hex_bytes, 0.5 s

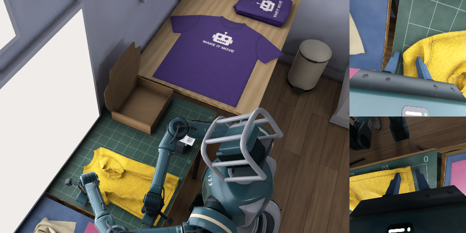R -4 1564 628, 0 100 1, -41 1 -91, 39. L -294 1562 721, -16 98 7, 41 0 91, 45. Base. Camera 1579, 5 79 61, 100 -6 0

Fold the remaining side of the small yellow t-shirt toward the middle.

8057D2813800800800C3280183B7F4817805807B87800800800
